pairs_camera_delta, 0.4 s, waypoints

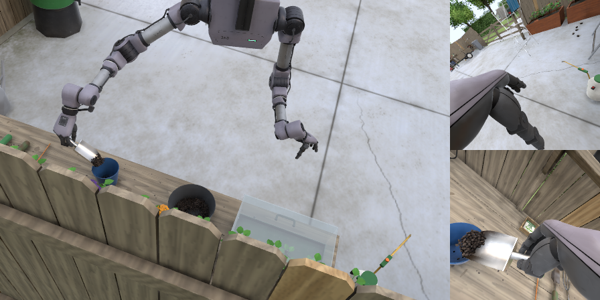R -666 -34 1719, -12 60 79, -30 74 -60, 9, tips 15 33 124, 21 58 126, 5 56 125, -12 43 56, -28 40 51. L 411 15 1999, -6 70 71, -84 34 -41, 96, tips 15 12 123, 26 -105 124, 5 -106 125, -16 -106 122, -40 -102 103. Base. Camera 1596, 12 -63 -77

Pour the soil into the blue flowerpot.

R: position x=+23 y=+5 z=-28 rotation rx=+4.3 ry=-15.7 rz=+3.9 grip=-9 thumb thumb_x=+4 thumb_y=+27 thumb_z=-11 index index_x=-2 index_y=-19 index_z=-8 middle middle_x=+0 middle_y=-9 middle_z=-4 ring ring_x=+0 ring_y=-1 ring_z=+0 little little_x=+0 little_y=+0 little_z=+0 | L: position x=+0 y=+0 z=+0 rotation rx=+0.0 ry=-0.1 rz=+0.0 | base forward=+0 left=+0 turn_left=+0.0
